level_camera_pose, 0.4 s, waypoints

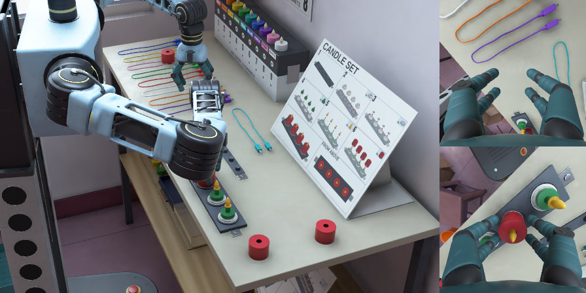R -33 969 1326, 0 100 0, 33 0 95, 43, tips 18 -30 131, 19 30 131, -19 30 131, -19 -30 131. L -76 904 1660, 0 100 0, 100 0 -9, 44, tips 19 30 131, 19 -30 131, -19 -30 131, -19 30 131. Base. Camera 1015, 0 56 83, 100 0 0
R492742582500600500533500595043t500500500i500500500m500500500r500500500 L481726665500600500600500491044t500500500i500500500m500500500r500500500 B500500500

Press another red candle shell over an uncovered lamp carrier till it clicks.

R499729576502600499535500594043 L481726665500600500600500491043
